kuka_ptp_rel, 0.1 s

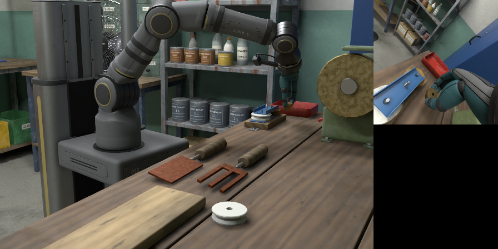R joints -3 32 36 78 19 63 -76, 428 319 66, -2 0 -100, -22 98 0, 21, tips 13 23 104, 17 57 105, 4 57 105. Torso joints 393. Base. Camera 1025 -797 312, -64 73 -25, 75 66 0

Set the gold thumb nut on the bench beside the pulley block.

PTP_REL {A1 -0.71, A2 -0.43, A3 -0.99, A4 0.95, A5 0.05, A6 -2.86, A7 3.17}
GRIP(6.2)
